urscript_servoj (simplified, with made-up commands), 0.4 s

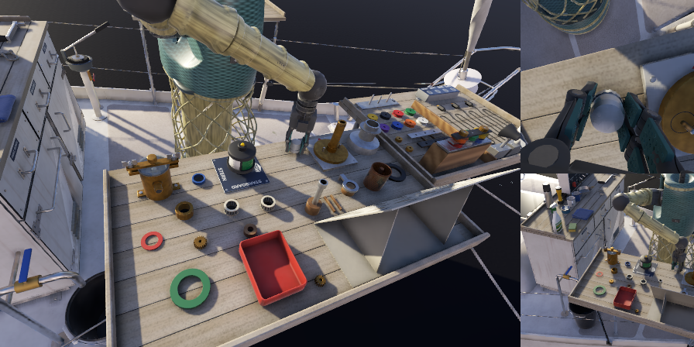R joints 115 19 59 118 -78 -60 -54, 576 61 34, 0 0 -100, 60 80 0, 39. Torso joints 617. Base. Camera 1131 -471 629, -57 41 -71, 48 87 12
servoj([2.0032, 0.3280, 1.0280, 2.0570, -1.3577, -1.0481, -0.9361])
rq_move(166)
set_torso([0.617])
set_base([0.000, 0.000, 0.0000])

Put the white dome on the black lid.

servoj([2.0719, 0.3929, 1.1541, 2.0545, -1.2353, -1.1910, -1.3216])
rq_move(188)
set_base([0.000, 0.000, -0.0003])
